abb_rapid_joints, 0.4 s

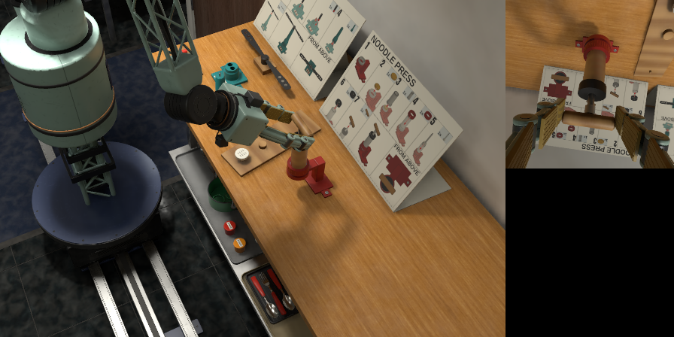R joints 77 39 115 81 50 -146, 449 -675 1054, 78 0 -62, 0 100 -1, 84. Torso joints 161. Camera -123 -1591 2241, 28 56 -78, 90 -44 0
MoveAbsJ [77.1,39.0,114.7,81.2,50.4,-146.5], vmax, fine, tool0;
g_MoveTo 84.5;
Set_torso [160.9];

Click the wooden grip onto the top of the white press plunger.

MoveAbsJ [76.7,38.9,114.7,80.7,49.3,-146.0], vmax, fine, tool0;
g_MoveTo 70.8;
